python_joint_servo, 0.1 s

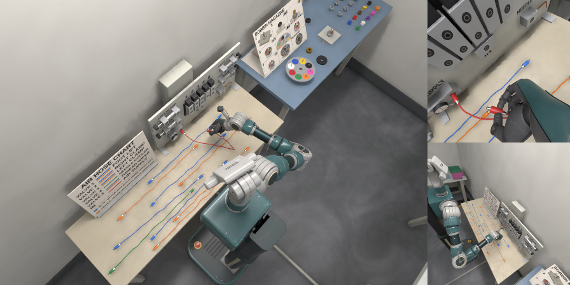R joints -20 47 9 114 53 -61 89, 429 -290 126, 26 74 -62, 48 -66 -58, 1, tips 17 35 106, 19 56 108, 6 45 63, -10 43 56, -22 42 50. Torso joints 783. Base. Camera -30 269 1702, 23 -31 -92, -73 -68 4
arm.servo_j([-0.356, 0.821, 0.152, 1.994, 0.918, -1.060, 1.552])
arm.gripper.move(0.001)
arm.move_thumb(0.017, 0.035, 0.106)
arm.move_index(0.019, 0.056, 0.108)
arm.move_middle(0.006, 0.045, 0.063)
arm.move_ring(-0.010, 0.043, 0.056)
arm.move_little(-0.022, 0.042, 0.050)
torso.move(0.783)
base.move(0.000, 0.000, 0.000)

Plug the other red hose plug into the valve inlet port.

arm.servo_j([-0.270, 0.819, 0.161, 1.954, 0.771, -1.209, 1.792])
arm.gripper.move(0.000)
arm.move_thumb(0.019, 0.050, 0.098)
arm.move_index(0.021, 0.042, 0.099)
arm.move_middle(0.006, 0.044, 0.063)
arm.move_little(-0.021, 0.041, 0.051)
